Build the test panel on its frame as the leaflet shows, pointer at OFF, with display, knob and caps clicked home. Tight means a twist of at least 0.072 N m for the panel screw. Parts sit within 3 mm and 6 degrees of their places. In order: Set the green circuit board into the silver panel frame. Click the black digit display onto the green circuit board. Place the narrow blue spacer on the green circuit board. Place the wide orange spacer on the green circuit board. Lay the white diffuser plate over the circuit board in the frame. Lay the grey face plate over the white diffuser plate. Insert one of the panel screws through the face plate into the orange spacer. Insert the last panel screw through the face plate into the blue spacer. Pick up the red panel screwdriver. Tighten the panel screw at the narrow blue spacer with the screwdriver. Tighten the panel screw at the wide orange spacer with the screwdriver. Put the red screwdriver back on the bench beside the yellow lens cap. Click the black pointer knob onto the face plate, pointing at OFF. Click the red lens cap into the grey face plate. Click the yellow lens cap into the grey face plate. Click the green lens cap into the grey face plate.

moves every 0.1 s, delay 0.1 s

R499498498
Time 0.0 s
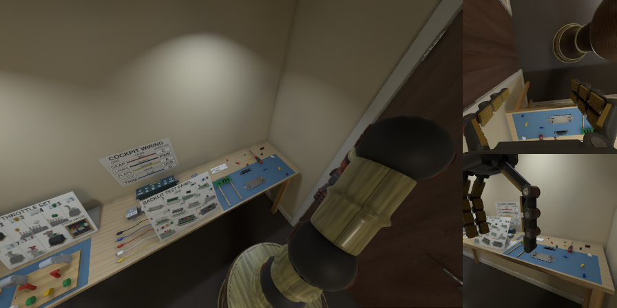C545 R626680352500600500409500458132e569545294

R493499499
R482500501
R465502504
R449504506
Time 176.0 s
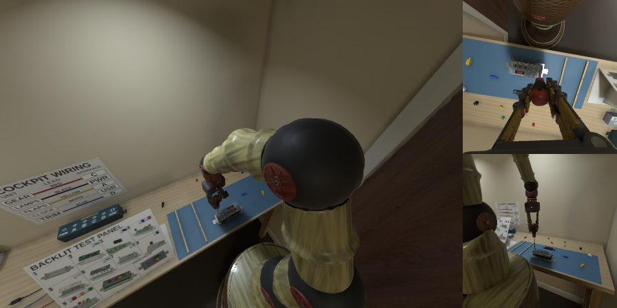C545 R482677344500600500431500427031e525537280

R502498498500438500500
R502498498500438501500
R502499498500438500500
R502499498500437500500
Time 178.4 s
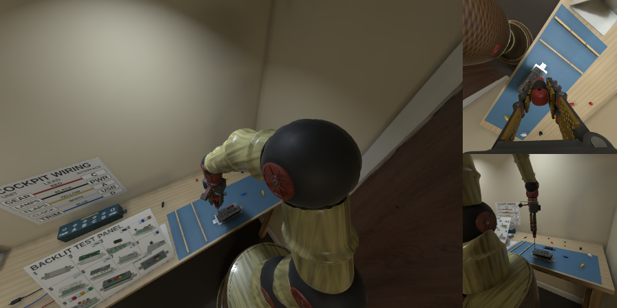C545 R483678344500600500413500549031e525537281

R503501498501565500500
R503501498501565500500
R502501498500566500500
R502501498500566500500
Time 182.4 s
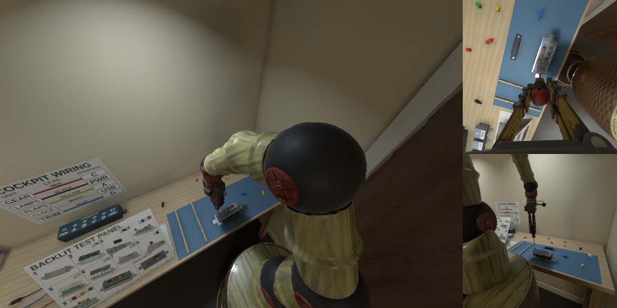C545 R482678343500600500571500430031e525538279

R501501501500565500500
R501501501500565500500
R502501501500565500500
R502501501501565500500
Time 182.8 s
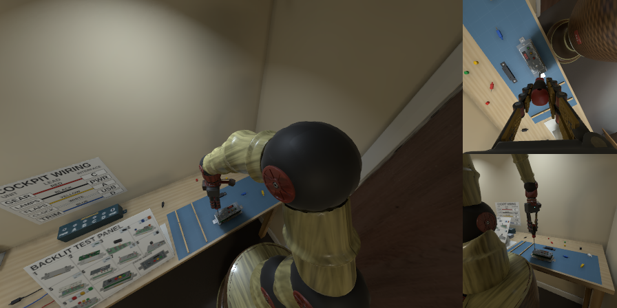C545 R482678344500600500492500400031e525538280

R502501501501566500500
R503501501501565500500
R503501501501565500500
R503501500501565500500
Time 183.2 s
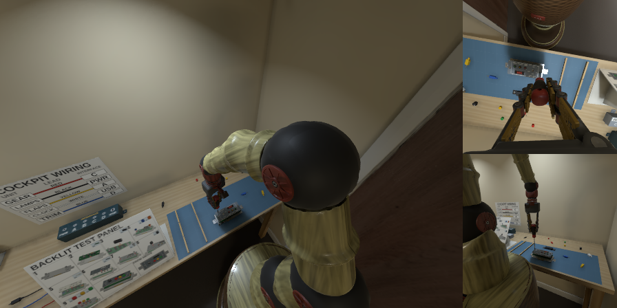C545 R482678344500600500418500443031e525538281

R503501500501565500500
R504501500501565500500
R504501499501565500500
R504501499501565500500
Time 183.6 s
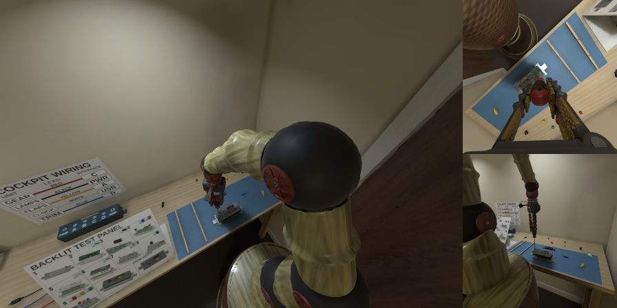C545 R483678344500600500404500528031e525538281

R503501499500565500500
R503501498500566500500
R502501498500566499500
R502501497500565499500
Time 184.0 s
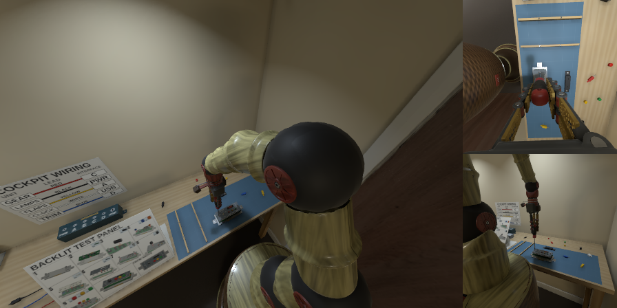C545 R483678344500600500462500592031e525538280

R502501498500565500500
R502501497500565500500
R502501498500561500500
R501501498500540500500
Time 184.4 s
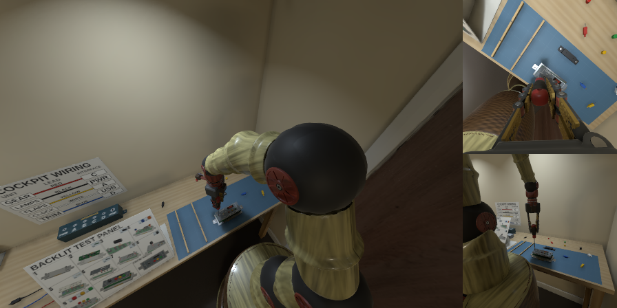C545 R483678343500600500547500588031e525538279

R501501499500518500500
hold
hold
R502498499500493500500
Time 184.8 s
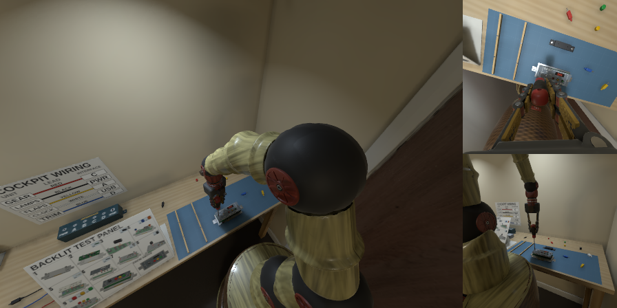C545 R483678343500600500567500574031e526538279

R502496499500484500500
R502496500500466500500
R502496501500450500500
R502498501500440500500
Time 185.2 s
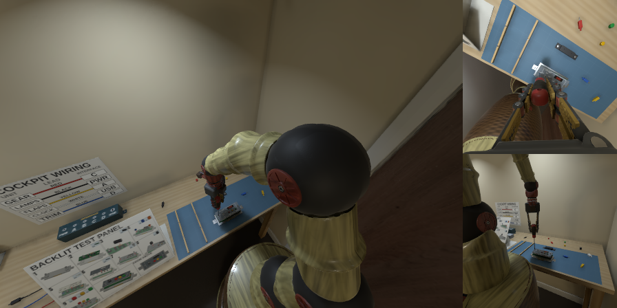C545 R484677343500600500540500591031e526538279

R501498501500438500500
R501498501500437500500
R500498501500437500500
R500499501500437501500
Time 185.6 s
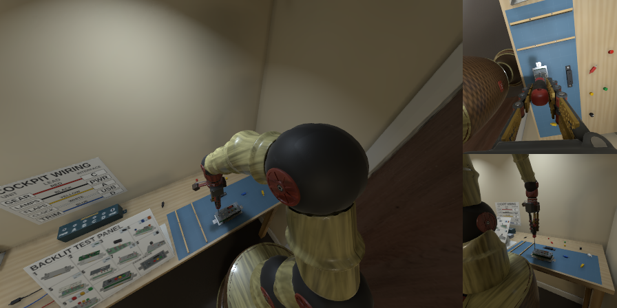C545 R483677344500600500457500590031e526538279

R500499501500438501500
R501498500500438500500
R500498500500438500500
R500498499500437500500
